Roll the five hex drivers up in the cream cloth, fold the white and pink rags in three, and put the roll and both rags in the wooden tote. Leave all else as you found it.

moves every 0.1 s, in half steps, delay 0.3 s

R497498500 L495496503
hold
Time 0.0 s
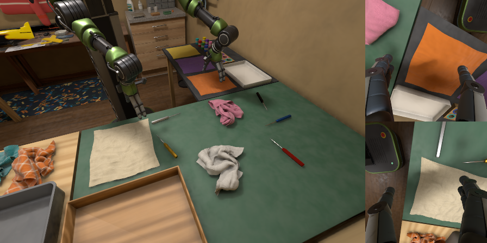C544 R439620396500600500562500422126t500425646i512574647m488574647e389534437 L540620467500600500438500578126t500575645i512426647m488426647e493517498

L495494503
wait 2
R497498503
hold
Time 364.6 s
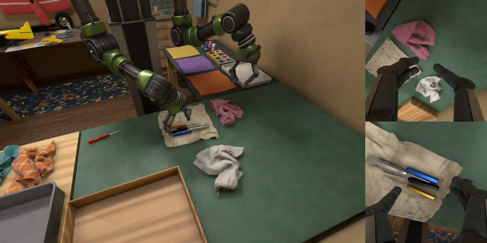C544 R489632376500600500427500431102t500440646i512559647m488559647e414562423 L559594403500600500585500448028t500523645i512478646m488478647e497568478

R433500481498458499500
R434500481493458495500
R436500484488460492500
R436498482482460490500
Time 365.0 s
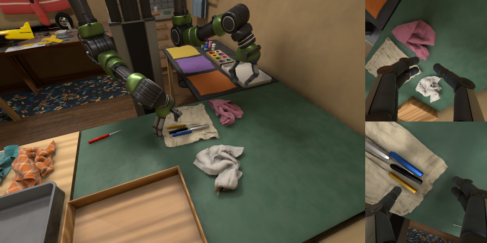C544 R477631372501600500446500416102t500440646i512559647m488559647e411562422 L559594403500600500585500448028t500523645i512478646m488478647e497568478

R438498483479462488500
R438498485476462490500
R438500485474462491500
R439500485473462493500
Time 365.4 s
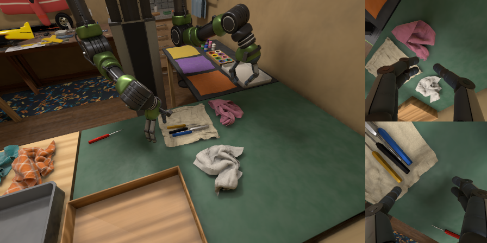C544 R467631369505600495467497406102t500440646i512559647m488559647e407564424 L559594403500600500585500448028t500523645i512478646m488478647e497568478

R439500485472462495500
R439500485473462497500
R437500486472462501500
R439500487475462506500
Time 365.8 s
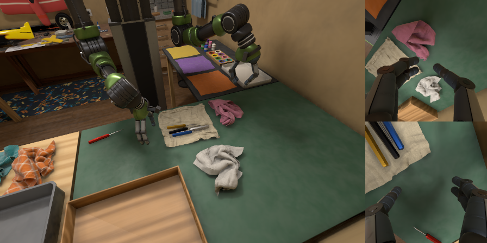C544 R457631366514598483487484402102t500440646i512559647m488559647e400566430 L559594403500600500585500448028t500523645i512478646m488478647e497568478

R439500492475460510500
R444500495478460514500
R445500500480460514500
R447500501483460517500
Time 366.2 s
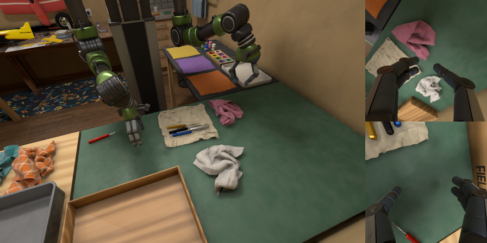C544 R447631363519594472508470405102t500440645i512559647m488559647e395568437 L559594403500600500585500448028t500523645i512478646m488478647e497568478

R446502502485460518500
R448502503486460521500
R448502503488460521500
R449500501494460523500
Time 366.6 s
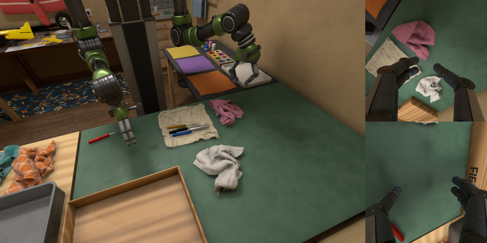C544 R438631362520592466532461414102t500440645i512559647m488559647e392568442 L559594403500600500585500448028t500523645i512478646m488478647e497568478

R449500499498460525500
R449500501500460525500
R449502501502460526500
R449500501504460525500
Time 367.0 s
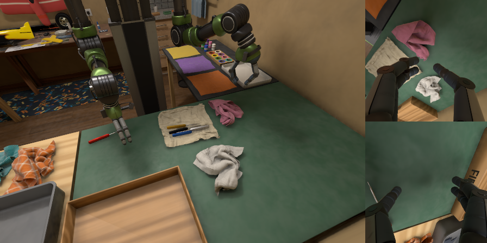C544 R430632362518592464555460427102t500440645i512559647m488559647e390568446 L559594403500600500585500448028t500523645i512478646m488478647e497568478

R451500500509462524500
R453500501513462524500
R459500503515462522500
R462502506517460519500
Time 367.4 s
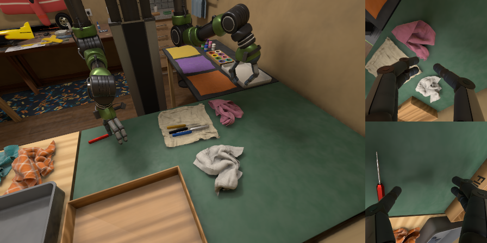C544 R422632362512594468576470442102t500440645i512559647m488559647e390568447 L559594403500600500585500448028t500523645i512478646m488478647e497568478

R466502507517460517500
R469502510520460515500
R473502512521460514500
R475502512521460512500
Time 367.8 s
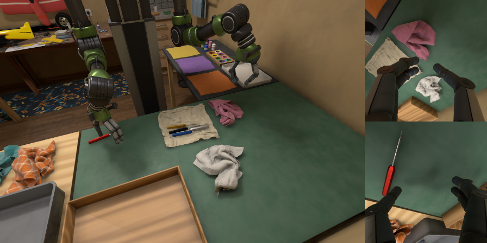C544 R414632362507597478590484458102t500440645i512559647m488559647e390568446 L559594403500600500585500448028t500523645i512478646m488478647e497568478

R475502510520460509500
R473502512518458508500
R472502514513456507500
R471504515508454503500
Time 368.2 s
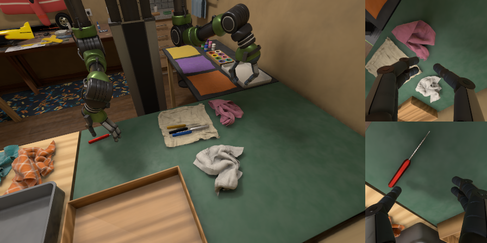C544 R410633364503600491598495479102t500440645i512559647m488559647e391568445 L559594403500600500585500448028t500523645i512478646m488478647e497568478

R471504517504454501500
R469504517502454501500
R469502517500454500500
R469504517498454499500
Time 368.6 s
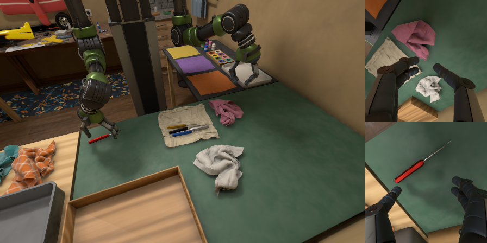C544 R405634366500600500600500504102t500440645i512559647m488559647e390568446 L559594403500600500585500448028t500523645i512478646m488478647e497568478

R471504515498456499500
R474508514497462501500
R477512511499472502500
R482518510500482500500
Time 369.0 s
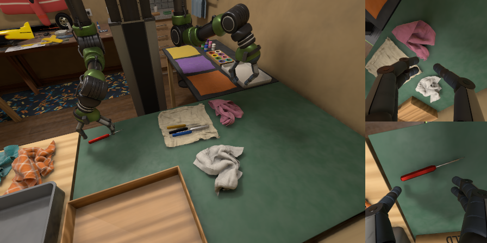C544 R400634369500600501596500530102t500440645i512559647m488559647e387568454 L559594403500600500585500448028t500523645i512478646m488478647e497568478

R485522507
R488522504
R490518503
hold
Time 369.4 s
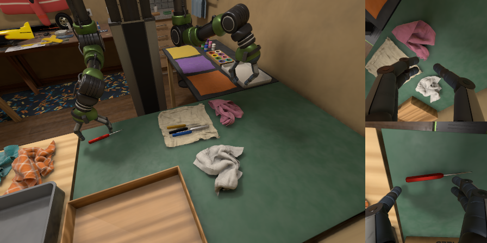C544 R396636370500600500588500547102t500440645i512559647m488559647e385567460 L559594403500600500585500448028t500523645i512478646m488478647e497568478

hold
hold
hold
hold
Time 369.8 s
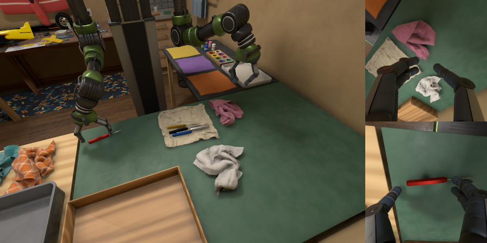C544 R395639371500600500588500548102t500440645i512559647m488559647e386567460 L559594403500600500585500448028t500523645i512478646m488478647e498568478

hold
R501500503
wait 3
R499506502
R499512504
